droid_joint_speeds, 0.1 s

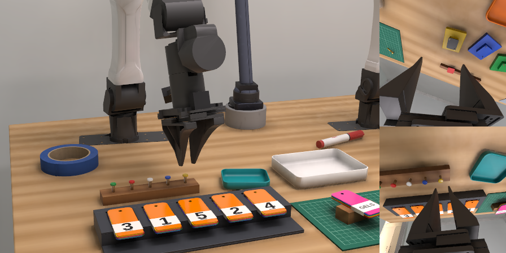R joints 16 6 111 47 89 1, 365 -210 862, 26 9 -96, -26 96 2, 21. L joints -10 -1 108 57 80 6, 353 317 909, 29 -12 -95, -23 95 -19, 75. Camera 1256 -365 1212, -94 17 -31, 18 98 0

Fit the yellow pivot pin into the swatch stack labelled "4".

[0.00, 0.03, 0.12, -0.15, 0.00, -0.05, 0.71, 0.00, 0.00, 0.00, 0.00, 0.00, 0.00, 0.00]
